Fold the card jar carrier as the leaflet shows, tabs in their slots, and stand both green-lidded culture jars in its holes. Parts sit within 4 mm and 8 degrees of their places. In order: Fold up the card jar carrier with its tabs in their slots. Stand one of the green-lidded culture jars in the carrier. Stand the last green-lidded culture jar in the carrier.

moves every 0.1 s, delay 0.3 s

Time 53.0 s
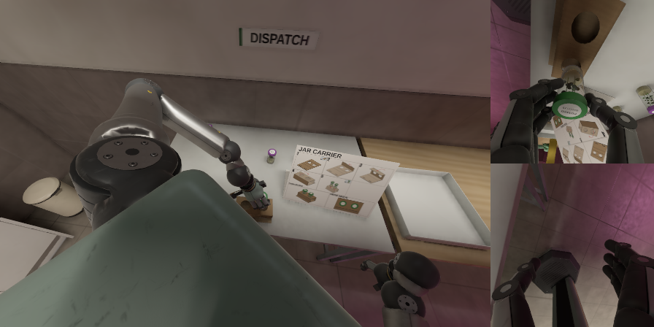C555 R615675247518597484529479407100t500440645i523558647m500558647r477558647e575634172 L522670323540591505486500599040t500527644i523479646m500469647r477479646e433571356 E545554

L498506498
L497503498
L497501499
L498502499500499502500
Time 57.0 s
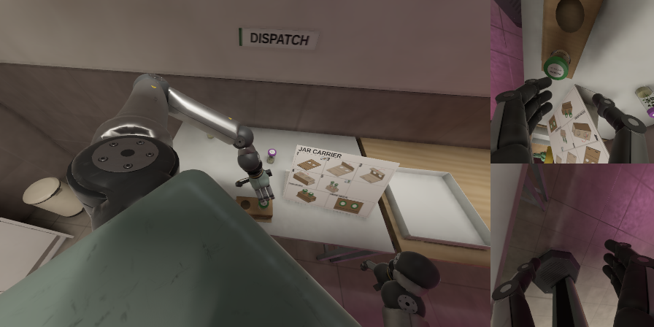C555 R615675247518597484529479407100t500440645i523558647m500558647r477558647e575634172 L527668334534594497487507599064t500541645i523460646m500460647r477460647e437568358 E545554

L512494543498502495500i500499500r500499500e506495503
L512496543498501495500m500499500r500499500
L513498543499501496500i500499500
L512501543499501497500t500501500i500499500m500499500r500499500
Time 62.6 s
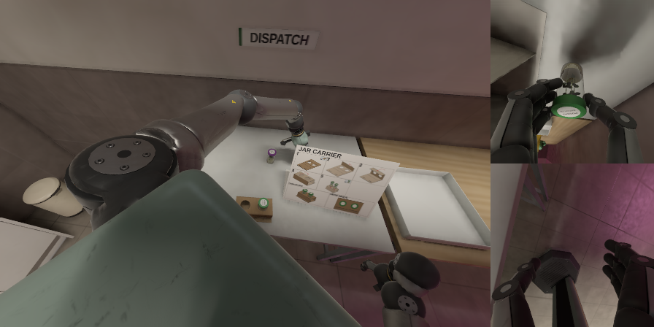C555 R615675246518597484529479407100t500440645i523558647m500558647r477558647e574634172 L584678397543590503494500600040t500526644i523477646m500468647r477477646e499578353 E545554

Lt500483495
hold
L498499499
hold
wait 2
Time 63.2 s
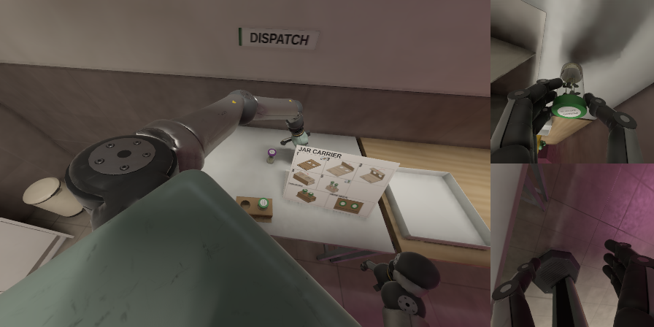C555 R615675246518597484529479407100t500440645i523558647m500558647r477558647e574634172 L584678397543590503494500600040t500526644i523477646m500468647r477477646e499578353 E545554

L490490501497501499500
L481481504494503499500
L471473506492505499500
L464469505490506499500
L460469501489507498500
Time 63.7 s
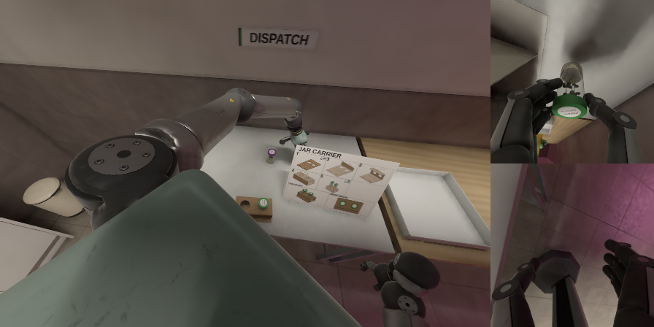C555 R614675246518597484529480407100t500440645i523558647m500558647r477558647e574634172 L581676398543590500495503600040t500526644i523477646m500469647r477477645e497577354 E545554

L459471497488507498500
L458478489489507498500
L458483483490506498500
L460490476492505498500
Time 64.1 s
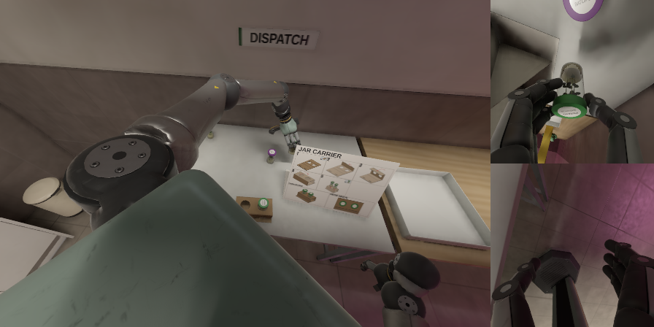C555 R615675246518597484529479407100t500440645i523558647m500558647r477558647e574634172 L567664399544588483504517598040t500526644i523477646m500469647r477477645e487570360 E545554

L463497469494504498500
L466503464496503499500e455498499
L469505462498502499500
L471508460500501499500
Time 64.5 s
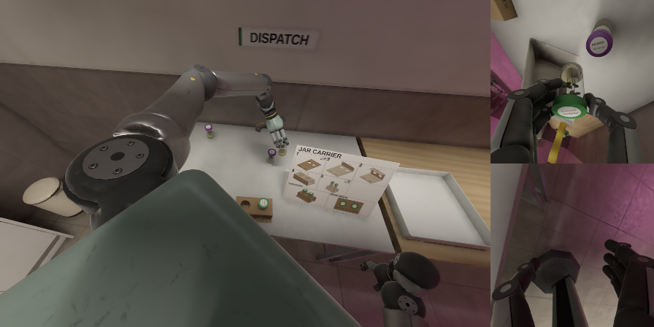C555 R615675246518597484529479407100t500440645i523558647m500558647r477558647e574634172 L549658391545584468513529595040t500526644i523477646m500469647r477477645e470565363 E545554

L473509460502500499500
L475509459503500500500
L475509458504499500500
L475509459505498499500r500505499
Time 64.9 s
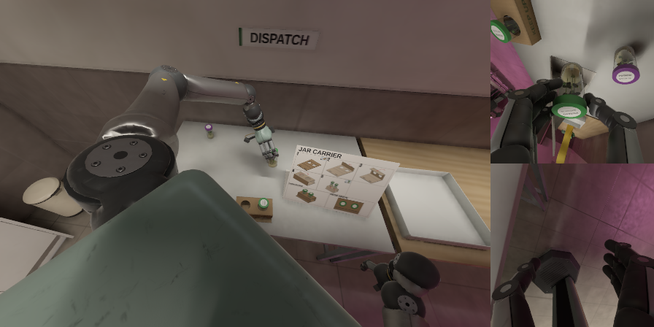C555 R615675246518597484529479407100t500440645i523558647m500558647r477558647e575634172 L536661376545583466515531594040t500526644i523477646m500469647r477477645e449565362 E545554

L474508459505498499500
L474507458506498500500
L474507457507497500500
L473506457507497500500
